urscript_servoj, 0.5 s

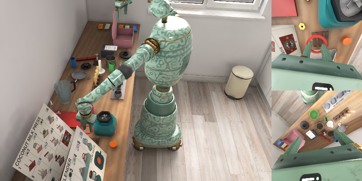R joints 139 8 -98 78 -90 121 -152, 411 1 491, 0 0 -100, 0 100 0, 110. L joints 29 100 -73 52 152 -70 62, 178 788 122, 0 1 -100, -98 -18 0, 32. Torso joints 350. Base. Camera -495 1496 1285, 34 -67 -66, -88 -48 4
servoj([2.4274, 0.1396, -1.7030, 1.3539, -1.5742, 2.1178, -2.6531]) # right
rq_move(0) # right
servoj([0.5067, 1.7375, -1.2676, 0.9021, 2.6443, -1.2249, 1.0856]) # left
rq_move(182) # left
set_torso([0.350])
set_base([0.000, 0.000, 0.0000])

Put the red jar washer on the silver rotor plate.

servoj([2.4270, 0.1368, -1.7035, 1.3503, -1.5744, 2.1179, -2.6542]) # right
servoj([0.5650, 2.0678, -1.2958, 1.5598, 2.4388, -1.0259, 0.9723]) # left
rq_move(176) # left
set_base([0.000, 0.000, -0.0001])
